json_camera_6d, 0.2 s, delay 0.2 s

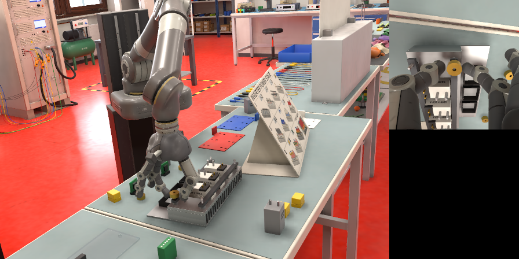R -54 166 1117, 8 94 34, -88 -9 47, 29, tips 0 -28 176, 30 94 176, 0 24 178, -30 95 176. Base. Camera 606, -8 -94 -34
{"arm": {"position": [-0.054, 0.166, 1.117], "rotation": [-0.468, 0.337, -0.817, -0.880, -0.092, 0.466], "gripper": 0.029, "thumb": [0.000, -0.028, 0.176], "index": [0.030, 0.094, 0.176], "middle": [0.000, 0.024, 0.178], "ring": [-0.030, 0.095, 0.176]}, "base": [0.000, 0.000, 0.000]}

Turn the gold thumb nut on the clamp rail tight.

{"arm": {"position": [-0.053, 0.166, 1.117], "rotation": [0.393, 0.283, -0.875, -0.916, 0.206, -0.344], "gripper": 0.017, "thumb": [0.000, -0.022, 0.174], "index": [0.030, 0.121, 0.161], "middle": [0.000, 0.015, 0.175], "ring": [-0.030, 0.121, 0.161]}, "base": [0.000, 0.000, 0.000]}
